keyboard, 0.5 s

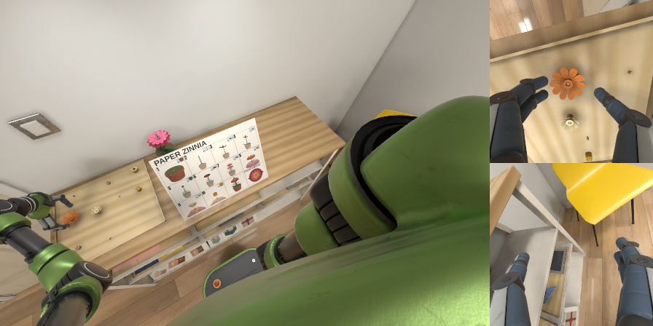R 442 859 368, 42 63 65, 62 33 -71, 126, tips 0 -75 146, 12 74 147, -12 74 147. L -717 745 215, 1 100 0, -21 0 98, 69, tips 0 44 146, 12 -43 146, -12 -43 147. Base. Camera 1660, 0 85 53, 100 0 0

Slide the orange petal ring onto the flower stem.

L> d1 f12 s1
